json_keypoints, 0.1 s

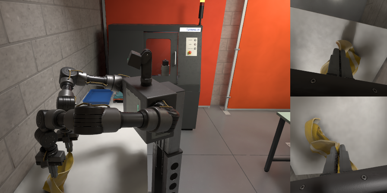R 499 -68 218, 0 1 -100, -95 31 0, 6. L 584 143 254, 1 0 -100, 89 -45 0, 1. Base. Camera 513 936 934, -40 -83 -39, -90 43 1
{"right": {"points": [499.3, -68.7, 338.3, 511.8, -71.8, 218.3, 487.1, -63.8, 218.3]}, "left": {"points": [583.3, 142.9, 374.0, 593.4, 138.2, 254.0, 574.5, 147.7, 253.9]}, "base": [0.0, 0.0, 0.000]}

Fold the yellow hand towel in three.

{"right": {"points": [495.9, -82.0, 371.1, 508.8, -85.1, 251.0, 482.0, -78.7, 251.2]}, "left": {"points": [555.4, 140.1, 394.8, 565.6, 136.8, 274.8, 546.4, 143.6, 274.7]}, "base": [-0.1, 0.0, 0.001]}
